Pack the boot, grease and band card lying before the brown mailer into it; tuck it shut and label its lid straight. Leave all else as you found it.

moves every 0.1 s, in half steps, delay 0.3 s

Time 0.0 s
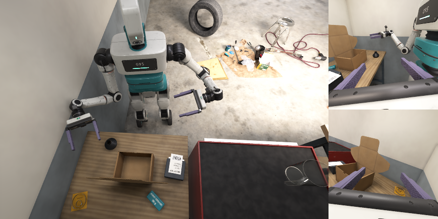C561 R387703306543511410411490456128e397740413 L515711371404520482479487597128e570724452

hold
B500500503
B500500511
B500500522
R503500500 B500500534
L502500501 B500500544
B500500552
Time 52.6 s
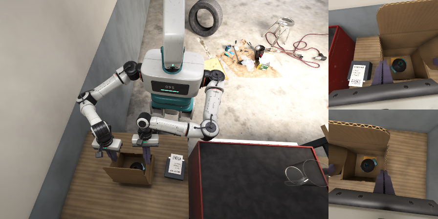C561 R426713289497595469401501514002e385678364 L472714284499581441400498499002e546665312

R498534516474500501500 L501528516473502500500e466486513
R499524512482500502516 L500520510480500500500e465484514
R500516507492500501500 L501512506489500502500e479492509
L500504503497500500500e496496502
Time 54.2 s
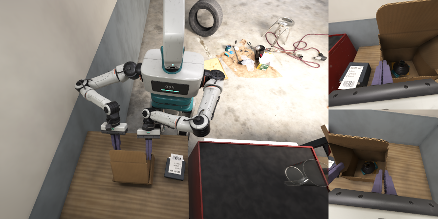C561 R428712300496579438400502508000e374680388 L472723290497555417400496501002e537660315

R530402492500466500500
R532412486498464499500
R534424480497464498500
R533444475495464496500
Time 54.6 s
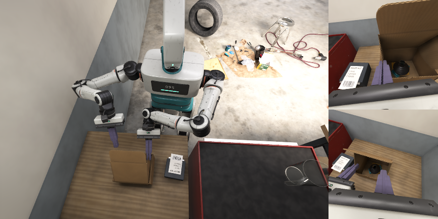C561 R433690301507580441401500488000e376674381 L472723290497555417400496501002e537660315

R532466469494464498500
R531494461492466497500
R532518456491466496500
R532542466490468493500
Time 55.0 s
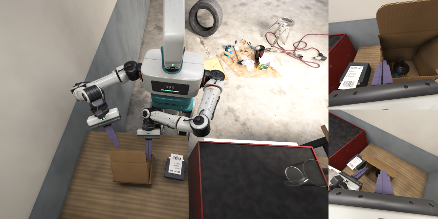C561 R441675296525579443408501461000e379670372 L472723290497555417400496501002e537660315

R533554485490470493500
R531552512489474492500
R527546534485476489500
R516548539486474485500
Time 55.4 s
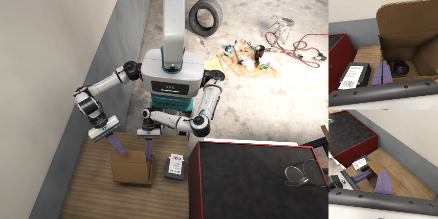C561 R448681289542574447421501439000e381675369 L472723290497555417400496501002e537660315

R508554533487470483500
R504558522486476482500
R501556513484486478500
R499552502483496475500
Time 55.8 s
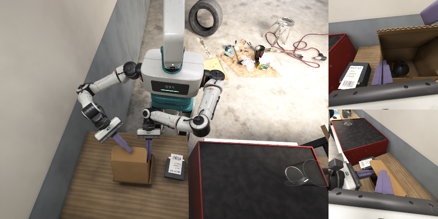C561 R453691295559564450435500424000e377683381 L472724290497555416400496501002e537660315

R496550492483502473500
R495548484480506473500
R495546476480510473500
R494542471480510473500
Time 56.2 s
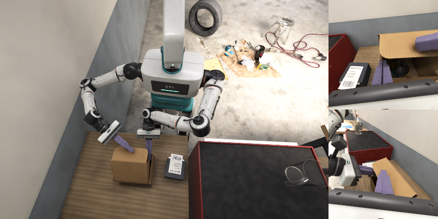C561 R453701296573545448442500419000e375688397 L472724290497555416400496501002e537660315

R493538465480510473500
R493532458485508479500
R492536453492506487500 L499498504
R498524462497504493500
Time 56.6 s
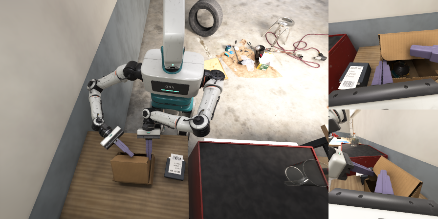C561 R452709291576518438437499423000e379700405 L472724289497555416400496500002e537660315

hold
R501496513
R501488536 L498500503499502502516
R504474550
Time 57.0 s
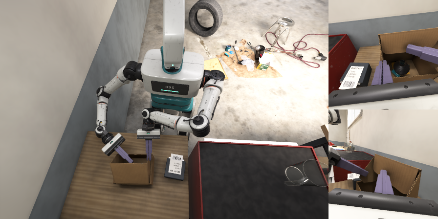C561 R451713283575506434434500425000e388715402 L472723289498555417400497500002e537660315

R504464552e474462546 L499500502
R507468542e480466535
R506474526e488478521 L502500501
R502486514e495490511 L501490516
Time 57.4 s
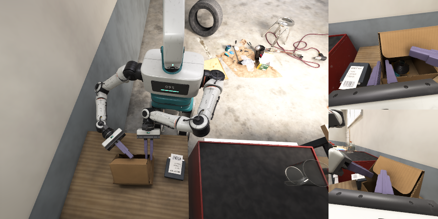C561 R451710292574507433433500425000e385711408 L472723290498555417400497501018e537660315

R499496504e498498503 L501478533500500500482e490478507
R500498500e501502498 L499470546503508500500e495468506
Re501502498 L498464548506516499500
L495464534510524500500
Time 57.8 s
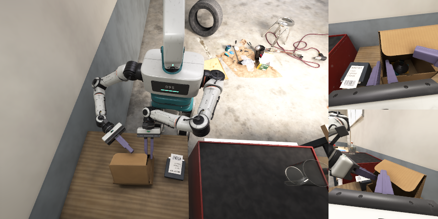C561 R452705297574507434433500425000e382705414 L472722292497555417400496501018e537659315

L494468518513530499500
L493464503513534499500
L493456490513534499500
L492448474512534501500
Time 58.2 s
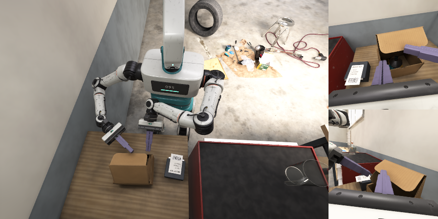C561 R452705297575507434434500425000e382706414 L471714301485559421401496515000e539652315

L491442461510536503500
L488444445509536501500
L487446429504536501500e582492503
L486458421502538501500e566500504
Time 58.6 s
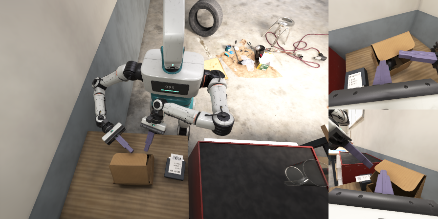C561 R451705297575507434434500425000e382706414 L470704297466566433409493540000e557646312

L484474419500538500500
L481496427498538499500
L480514436497538498500
L482532447494536498500
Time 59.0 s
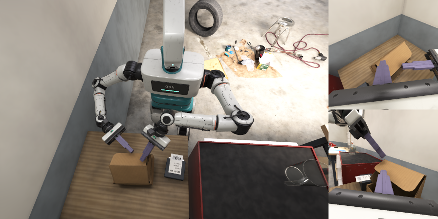C561 R452705297575507434434500425000e382706414 L467693282449568448423491563000e575645312

L482546457492536497500
L481560469494536495500
L481568479494536495500
L484562488494530495500
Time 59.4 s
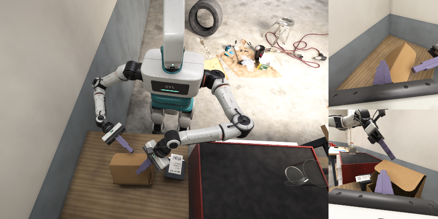C561 R452705297575507434434500425000e382706414 L462699267436568464447495584000e578654310

L489548495495522496500
L494528498497512498500
hold
hold
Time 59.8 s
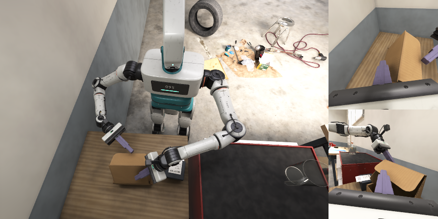C561 R452705297575507434434500425000e382706414 L459711264432569476465499594000e575663309

hold
R499500494500498500500 L503502502
R497500490500496500500 L504506505
R496508492500496500500 L503510510
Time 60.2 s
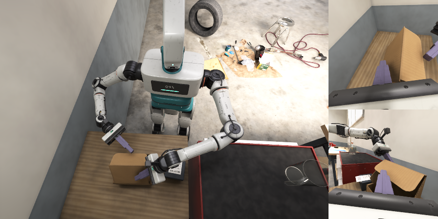C561 R452705297575507434434500425000e382706414 L458713264432569477468500595000e573665309

R496518499500496500500 L503514517
R498530503 L502518518
R501540506 L500520520
R500546503500500500500 L502522518501502498500
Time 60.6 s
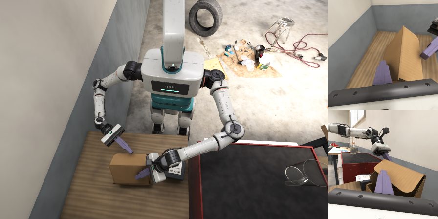C561 R451706295577507436436500423000e383707412 L459714265432569477468500595000e574665309

R500544497 L503522517
R499540492 L501524516
R500538493 L502524514
R499532494 L502526511
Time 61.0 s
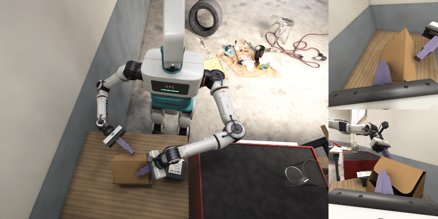C561 R451715296577507437436500423000e386712413 L459717269431569477468500595000e576666309

R498526499 L502526511
R499520502 L500526510
R499516504 L501528508e496502499
R500512507 L503528507
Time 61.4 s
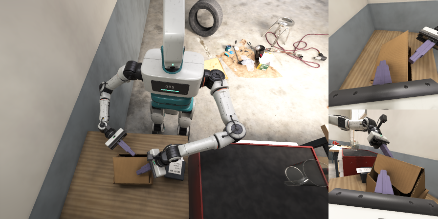C561 R451723296577507437436500423000e390716413 L459719272431568477469500595000e577667309

R500508510 L501526506
R501504516 L501528506
R500500520 L501526506
R502500518 L501522506
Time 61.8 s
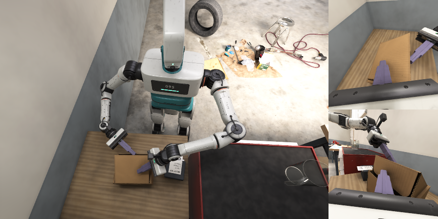C561 R451726297577507437436500423000e391717414 L459722273431568477469500595000e577667309

R499500514 L500518503
hold
R500500503
hold
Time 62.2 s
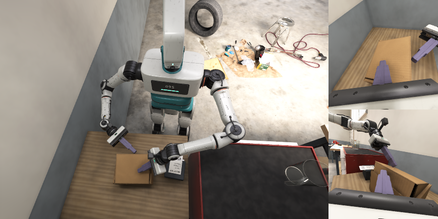C561 R451726301577507436436500423000e391716418 L459726275431569477469500595000e577669309

hold
R502502511501500498528 L500508500
R507504525505500496500 L500512503
R520504534513502489500 L499514504
R532506541518502481500 L498516506
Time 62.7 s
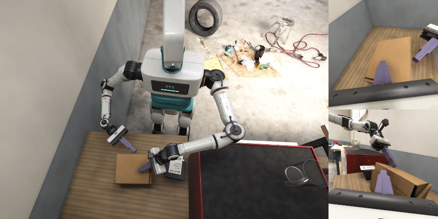C561 R451726302577507436436500423000e391716419 L459726275431569477469500595000e577669309

R537510541524504478500 L496518509
R538510540525504476500e499488532 L497522510
R540510537525504476500e498490526 L499520509
R539510531526504477500e502494521 L499520509
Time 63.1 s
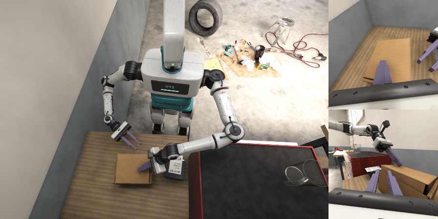C561 R456727310577506436436515425028e392715426 L458728276431569477469500595000e577670309

R540510527526504477500e505498516 L498518506
R541512522524504478500e505500511 L499516502
R542512518524504478500e504502505 L500514500
R541512512526504477500e504504501 L502512501
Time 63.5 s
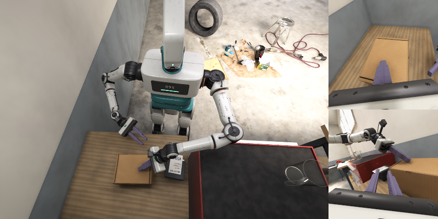C561 R465729318575505434438541433028e392713432 L458732278431569477469500595000e576672309

R540512507526504477500e505508494 L503502500
R539512501526504477500e503512485 L503490500
R539514494526506477500e502516480 L500472493
R540512489524506478500e504518474 L499458487
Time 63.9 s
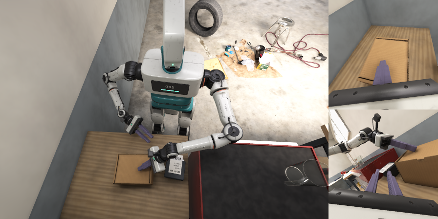C561 R474732321574505433446563445028e393713434 L458732278431569477469500595000e576673309

R539512484524506478500e506520467 L500456483
R538514481526506477500e509522464 L499456477
R537516480526506477500 L499456474
R536516477525506479500 L499458477
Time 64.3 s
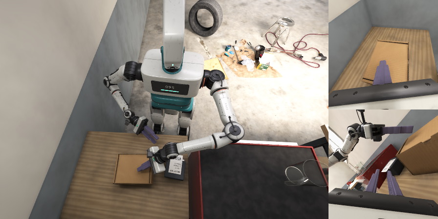C561 R483735320572505430457581461028e394717430 L458726276432569477469500595000e576670309

R536514477524506478500 L500464480
R534516480525506476500 L499474484
R533516485525508476500 L500486493
R534514487525508476500
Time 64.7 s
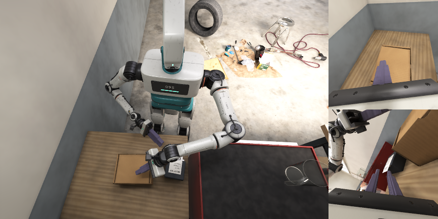C561 R491738315569506428471594480028e397722422 L458716271432569477469500595000e575666309

R535514493524506478500
R531514498524506478500
R524512500521506481500
R520510502515506486500
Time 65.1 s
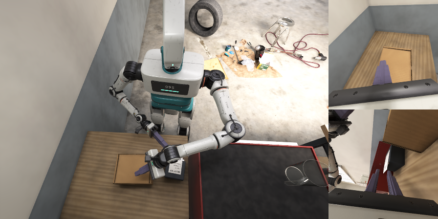C561 R499741311566507426489599500028e403728417 L458714269432570478469500595000e575664309

R512504501507504493500
hold
hold
hold
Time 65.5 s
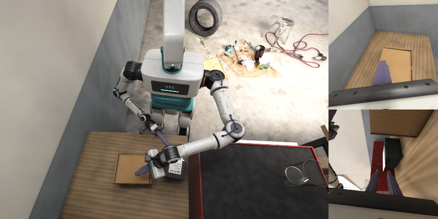C561 R504744311564509424502599513028e409732417 L458714269432569477469500595000e575664309

R503502490
R509504477
R516504467
R519506464
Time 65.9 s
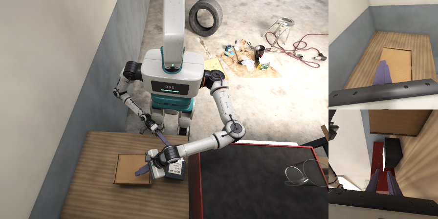C561 R505744311564509424502599513028e410732417 L458714269432569477469500595000e575664309

R517504466
R514504471
R512504477
R509502484
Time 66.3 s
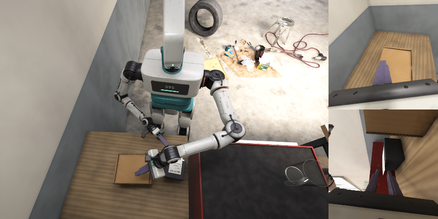C561 R508745304564509424502599513028e412734410 L458714269432569477469500595000e575664309

R505500494
R501502498
hold
R500500500500500500472
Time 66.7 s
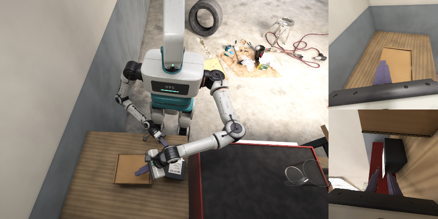C561 R510745299564509424502599513028e414736405 L458714269432569477469500595000e575664309

hold
hold
hold
hold
hold
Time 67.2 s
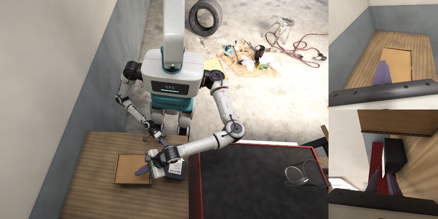C561 R510745299564509424502599513018e415736404 L458714269432569477469500595000e575664309

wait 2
R499496504
R500486510
R503466520
R501452526
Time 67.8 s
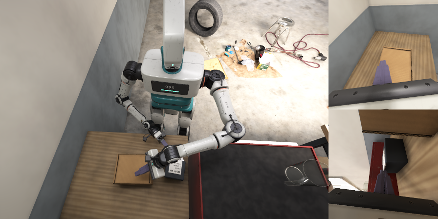C561 R510745299564508424503599513000e415736404 L458714269432569477469500595000e575664309

R499448522494498498500
R489450515486496495500
R463454503480496493500
R437460494479496492500
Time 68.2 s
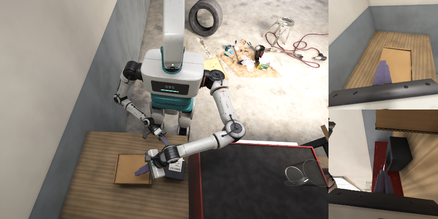C561 R511739303564509424502599513000e411734404 L458714269432569477469500595000e575664309

R419466486482496494500
R411472480488496496500
R408476478492496497500
R406478476496496499500
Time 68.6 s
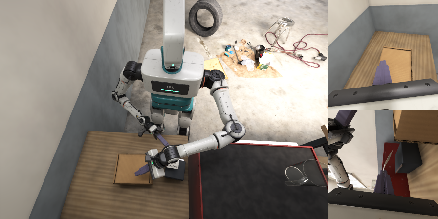C561 R503728304566496425506600501000e407732410 L458714269432569477469500595000e575664309

R407480475502496501500
R408484473504496501500
R408488473506496502500
R407492475509494504500
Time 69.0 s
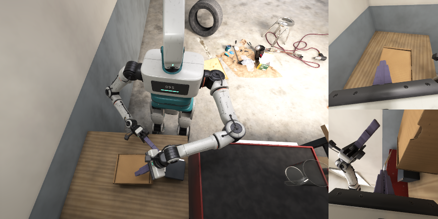C561 R483723300569491428508600495000e397723412 L458714269432569477469500595000e575664309

R408496473513492507500
R411500473517492507500
R426504476518494506500
R444506482515496506500
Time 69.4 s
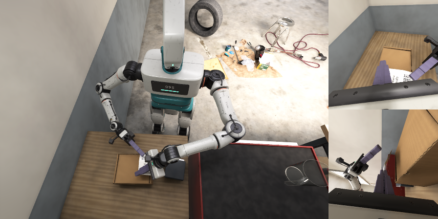C561 R462720294572496431506600500000e385710409 L458714269432569477469500595000e575664309

R470504491
hold
R500500500500500500500
hold
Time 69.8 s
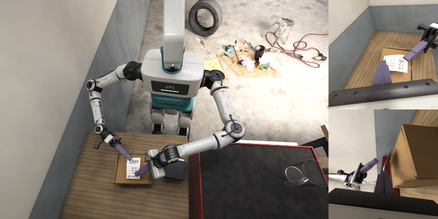C561 R446720289576508435501599513000e378698404 L458714269432569477469500595000e575664309

R500502500 L498502499
R502510501 L490510500
R502518504 L480520503
R503526507 L469534505
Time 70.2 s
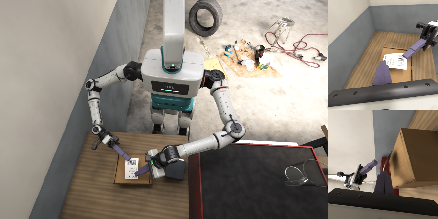C561 R445721289576509435500599514000e377697404 L458714269432569477469500595000e575664309

R503530507 L464542506e464512499
R501528506 L465544504
R501524506 L470540503
R500516503 L480540503
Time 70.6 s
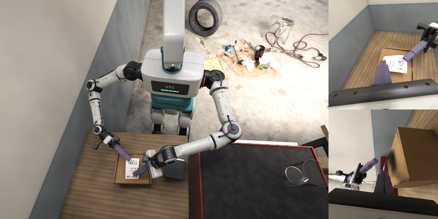C561 R445724290576509435500599514000e378699404 L454718270432569478469500595000e571666309

R499508502 L489536502
L496530499
L500524500
L501516498
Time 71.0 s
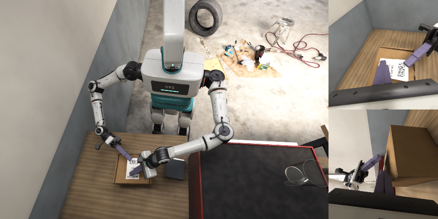C561 R445729291576508435501599513000e380702405 L447727271432570478469500595000e564670309

R502500501500498500510 L503514500
R502500501500498500509
hold
hold
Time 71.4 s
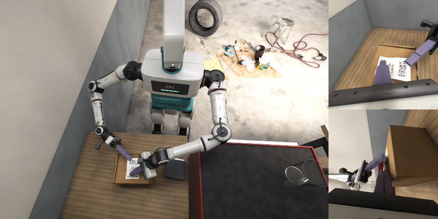C561 R445729291576509435500599514000e380702405 L446732270431569477469500595000e563673309

hold
hold
hold
hold
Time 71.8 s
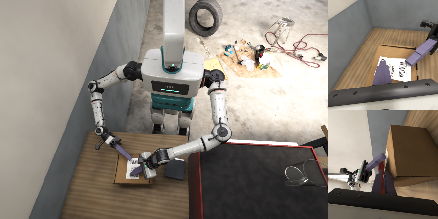C561 R445729291576509436500599513008e380702405 L446732270431568477469500595000e564673309

R495498504
R492496511
R488494521
R480492528 L502510501
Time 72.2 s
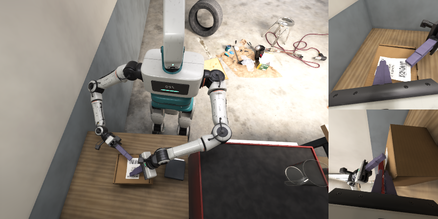C561 R445729291576509436500599513008e380702405 L446732271431568477469500595000e564673309

R469492529 L502502504
R458492527 L502494511
R462494519 L501490526
R472496512500500500500 L502490538
